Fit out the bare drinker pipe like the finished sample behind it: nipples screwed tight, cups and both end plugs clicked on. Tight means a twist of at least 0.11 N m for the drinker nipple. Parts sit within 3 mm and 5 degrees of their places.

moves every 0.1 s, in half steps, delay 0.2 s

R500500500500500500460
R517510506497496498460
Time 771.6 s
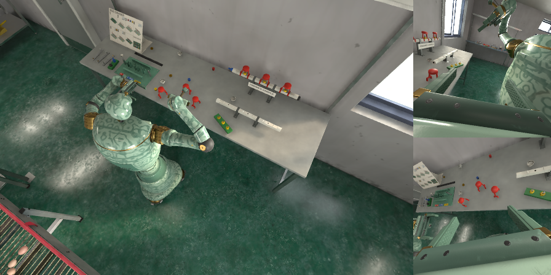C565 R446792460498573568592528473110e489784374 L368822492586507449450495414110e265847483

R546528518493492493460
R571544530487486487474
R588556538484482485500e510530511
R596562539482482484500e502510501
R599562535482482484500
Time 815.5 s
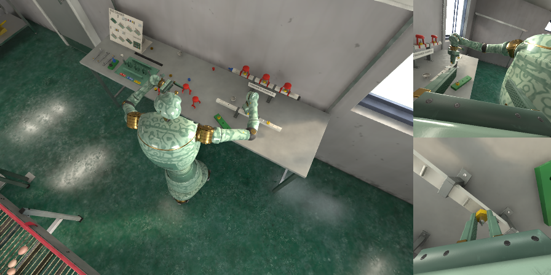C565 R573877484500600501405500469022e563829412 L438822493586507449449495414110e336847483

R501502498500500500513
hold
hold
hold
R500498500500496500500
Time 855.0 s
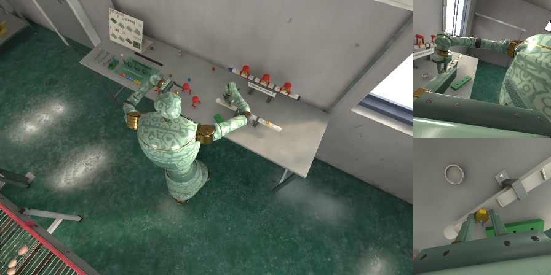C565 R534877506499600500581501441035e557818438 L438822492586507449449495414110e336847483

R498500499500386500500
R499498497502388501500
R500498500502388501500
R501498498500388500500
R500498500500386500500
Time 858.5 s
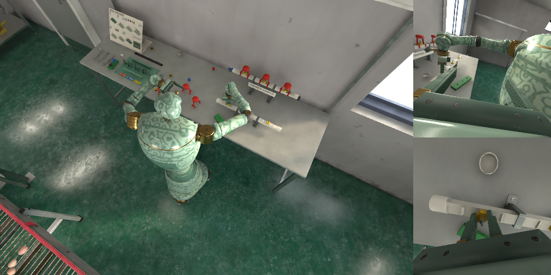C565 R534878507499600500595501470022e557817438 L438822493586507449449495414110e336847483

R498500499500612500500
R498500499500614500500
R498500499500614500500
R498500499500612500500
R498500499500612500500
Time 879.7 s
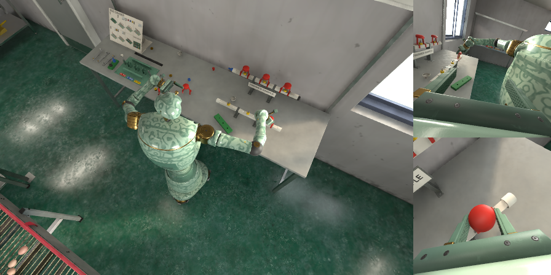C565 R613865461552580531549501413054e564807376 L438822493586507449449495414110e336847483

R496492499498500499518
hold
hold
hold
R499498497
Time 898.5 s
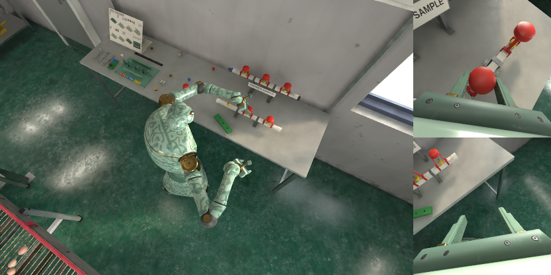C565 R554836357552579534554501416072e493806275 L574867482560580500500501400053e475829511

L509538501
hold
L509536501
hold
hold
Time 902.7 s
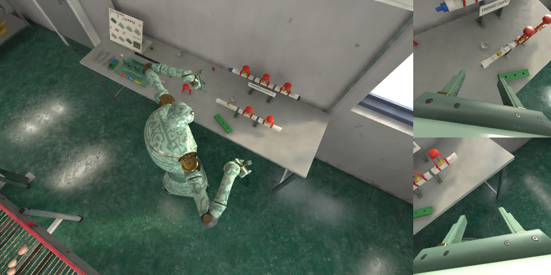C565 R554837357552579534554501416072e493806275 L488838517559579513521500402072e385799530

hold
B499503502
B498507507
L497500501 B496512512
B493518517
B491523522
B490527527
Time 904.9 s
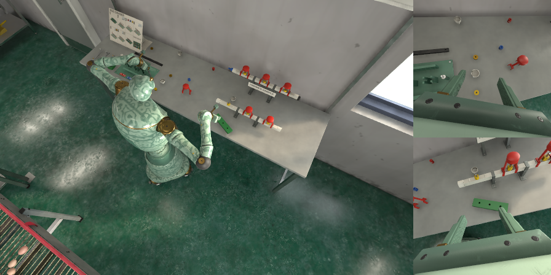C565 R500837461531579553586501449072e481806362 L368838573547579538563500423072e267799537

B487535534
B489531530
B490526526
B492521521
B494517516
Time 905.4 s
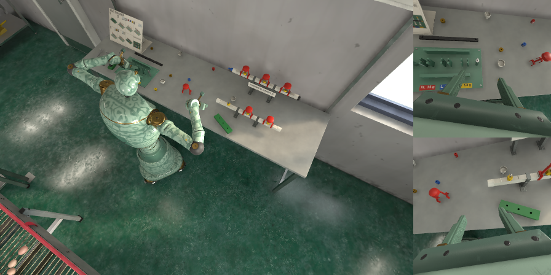C565 R477837483524579557592500460072e472806382 L332838578542579544573499431072e238799530

B496512511
B498506506
hold
hold
hold
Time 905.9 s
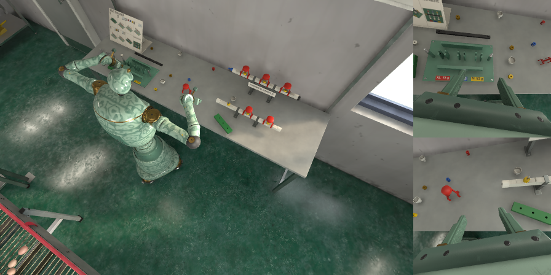C565 R468837490522579558594500465072e469806388 L319838579540579546576499435072e230799528

hold
hold
R486502529500494500510
R472508561500486500500
R461514586497480501500
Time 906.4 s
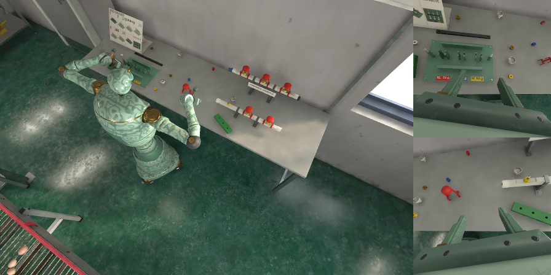C565 R468837491521579558594501465072e470805390 L320838578540579546576500435072e230800528

R455520595497478501500
R452530595500478500500
R452540595500478500500
R456548593500478500500
R457554591503478499500e508514598
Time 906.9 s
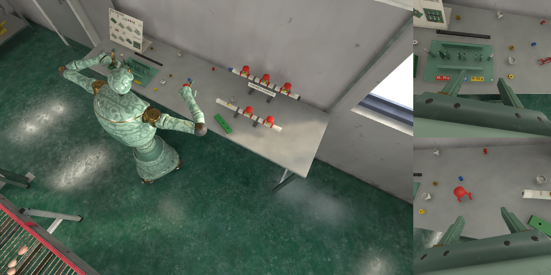C565 R458842514510580560598500483082e481805418 L320838578540579546576500435072e230800528

R458562587503478499500
R459564581503480499500
R465566573503482499500
R471560562503486499500
R479544544502490501500
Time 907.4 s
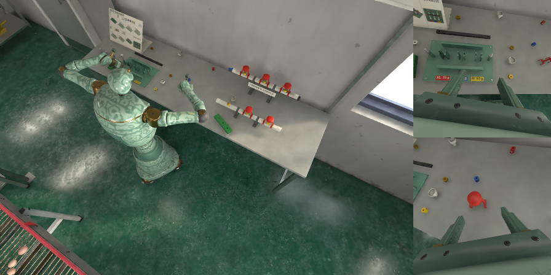C565 R446860540498579561600500503082e481811442 L320838578540579546576500435072e230799528

R486526525502494501500
R495512511
R499504504501498498500
hold
R500500500
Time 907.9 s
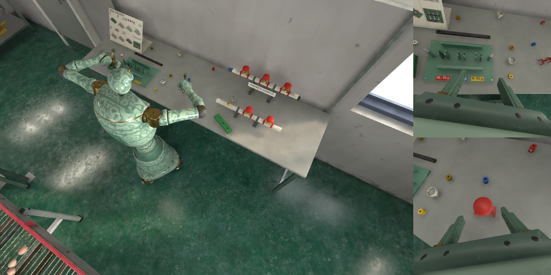C565 R443867546495579561600500508082e479815449 L320838578540579546576500435072e230799528

hold
hold
R497500501500516500500
R493498500500532500500
R490498501500538500500
R493498500500534500500
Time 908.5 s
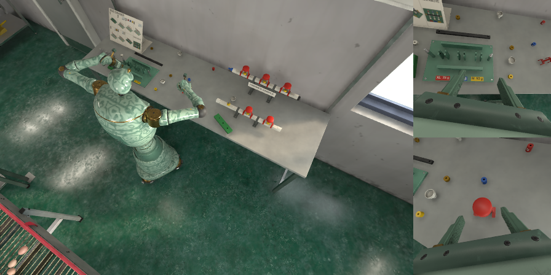C565 R442867547502579561600500498082e479816451 L320838578540579546576500435072e230799528

R496498499500526500500
R498498499500516500500e496494517
R498500499500508500500
R498500499500504500500
hold
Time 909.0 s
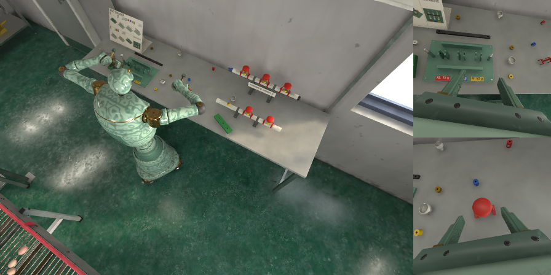C565 R441867547514579560597500477082e477816456 L320838578540579546576500435072e230800528

hold
hold
R502516511
R505534525
R506544530
R506542530
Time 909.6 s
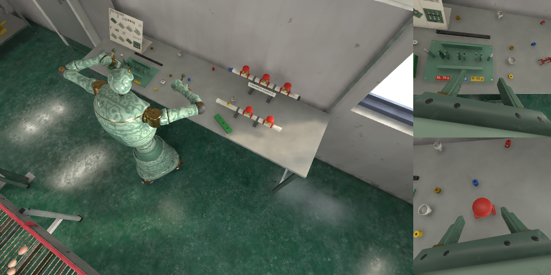C565 R441869548514579560597500477082e476818458 L320838578540579546576500435072e230800528

R505534525
R505522518
R502512508
R502504504501500498468
hold
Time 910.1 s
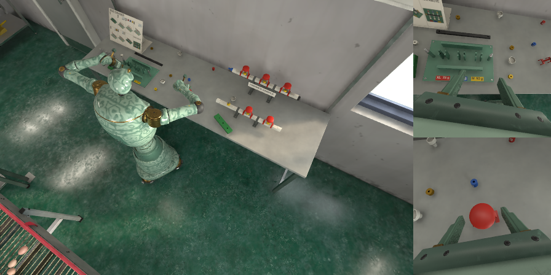C565 R443878555514579560597500477082e474823462 L320838578540579546576500435072e230800528

R500500500
hold
hold
R500500500
R500500500499500502497
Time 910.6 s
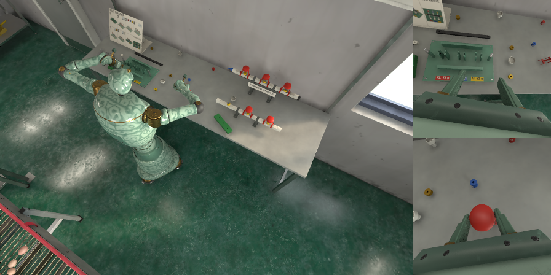C565 R443878555515579560597499477052e474823462 L320838578540579546576500435072e230800528

hold
hold
R500480500
R501454498
R508426495503500499500
R513412492503502499500e513448487
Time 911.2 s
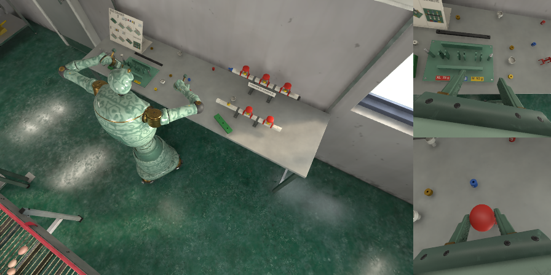C565 R443876556515579559597500477052e474821462 L320838579540579546576500435072e230800528

R520400487
R529390485500502500500
R534390481500504500500
R541394477501506498500
R557414468503506499500
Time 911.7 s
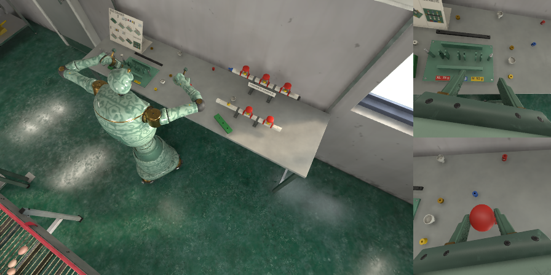C565 R448850552515578561597500475052e478806456 L320838578540579546576500435072e230799528

R572436459504506498500
R590458449504508498500
R601470444504510498500
R606478440504512498500
R606478440505512496500
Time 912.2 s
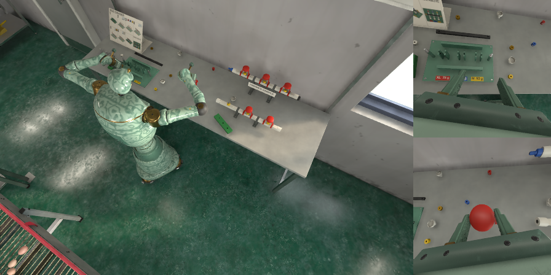C565 R469832540521576562595500468052e481801439 L320838578540579546576500435072e230799528

R606478440507510497500
R606478440506510499500e495498427
R606478440506510499500
R606478440505510496500
R605480442505510496500
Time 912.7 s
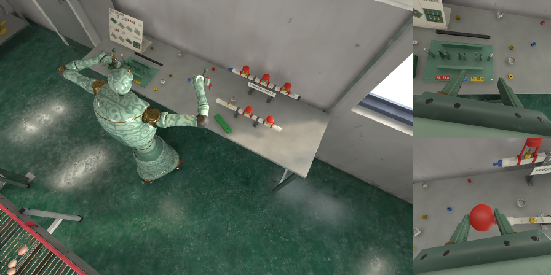C565 R495826526527573563592500460052e481802418 L320838578540579546576500435072e230799528

R604482443507512497500
R594502447506510499500
R578528453504508498500
R562562464504506498500
R546590473503504499500
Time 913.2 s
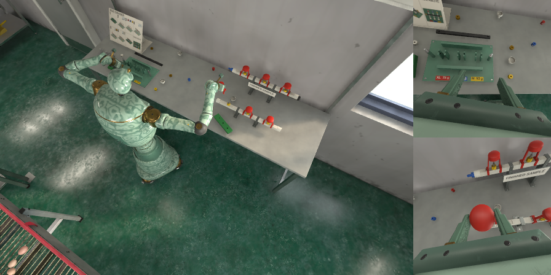C565 R521824511534569564588501453052e478804408 L320838578540579546576500435072e230799528

R536600478503504499500
R528594482
R519566489501502498500
R510540492
R505518496500502500500
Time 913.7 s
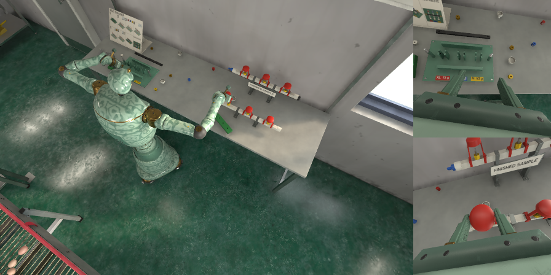C565 R532848504537567565586501450052e477808405 L320838578540579546576500435072e230799528

R501508498
R500502500500500500505
hold
hold
hold
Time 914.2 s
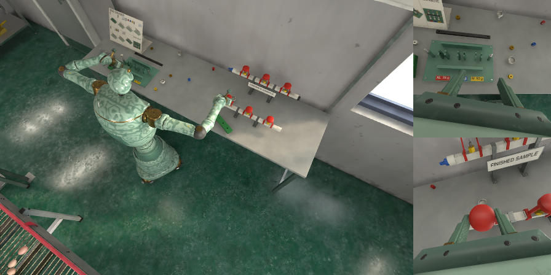C565 R533851504538567564586501449056e478808405 L320838578540579546576500435072e230799528

hold
R498500499500500500504
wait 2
R500498500
R500508500
R500526500
R501534498499502502500
R501528498
R500520500
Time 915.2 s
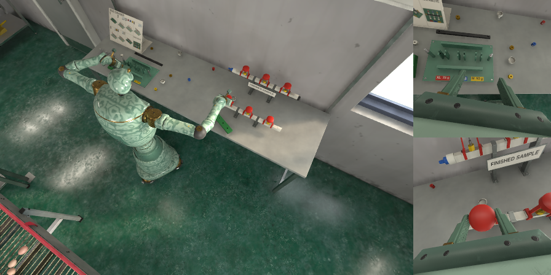C565 R533855504538567564586501449056e478809406 L320838578540579546576500435072e230799528

R499516502
R501510503
R501504506
R505502508493500503500
R508504510486500507500
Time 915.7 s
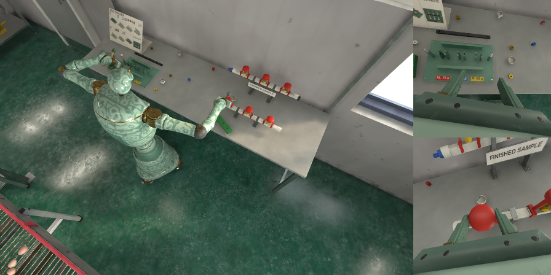C565 R534859504538567564586501448056e478810407 L320838578540579546576500435072e230799528

R508506513481500511500e512494544
R505506510481500511500
R503502507486500507500
R501502503
hold
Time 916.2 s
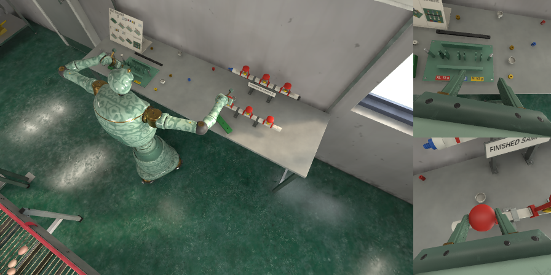C565 R535861507532578554586501449056e480809416 L320838579540579546576500435072e230800528

hold
hold
R500508500500500500490
R502518501
R503524502
R503522502
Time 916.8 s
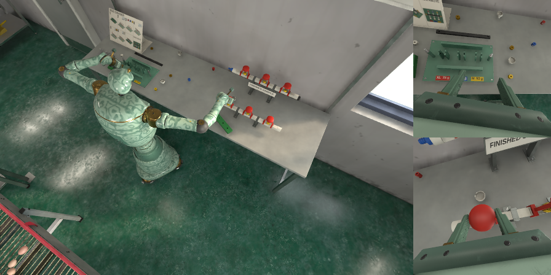C565 R535863508531579553586501449056e481810417 L320838578540579546576500435072e230800528

R501522503
R501528503
R502528504
hold
hold
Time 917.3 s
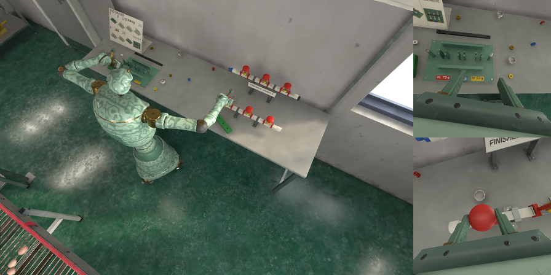C565 R535864508532578554586500448055e481811418 L319838578540579546576499435072e230799528

R502518504
R500508500
R500500500
R498494499
R498492499
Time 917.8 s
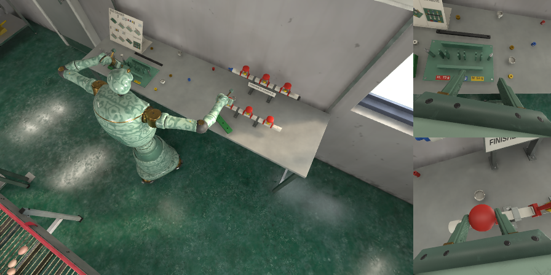C565 R535864508532579553586500448055e481810417 L320838578540579546576500435072e230800528

hold
hold
R498492499502500501516
hold
hold
hold
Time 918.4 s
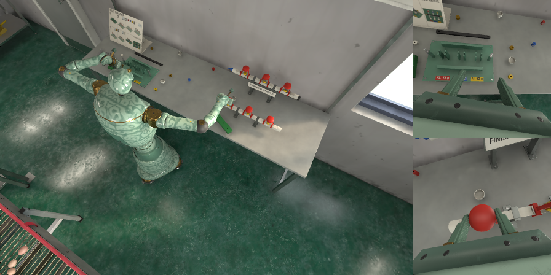C565 R535863508531579553586501448071e481810417 L320838578540579546576500435072e230799528

R495492492
R490476482
R484460473
R482452469
R482458472
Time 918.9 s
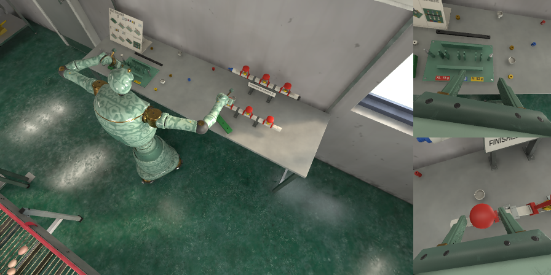C565 R534860505531579553586501448071e480808413 L320838578540579546576500435072e230800528

R487470480
R492484490
R498494496
hold
hold
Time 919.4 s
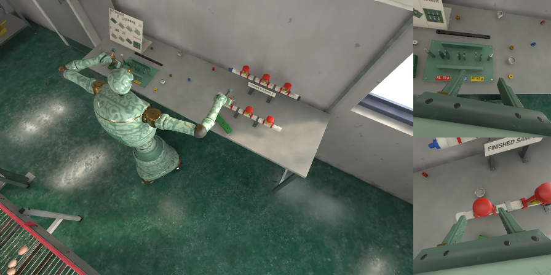C565 R530852500531579553586501449071e478807407 L320838578540579546576500435072e230800528

hold
R466490494500498500500 L481476519500492500478
R429480488500494500500 L461454539499484502500
R402472482500492500500 L443442551499478502500
R388470482500490500500 L435446560499474502500
R381468482500490500500 L429468569502470501500
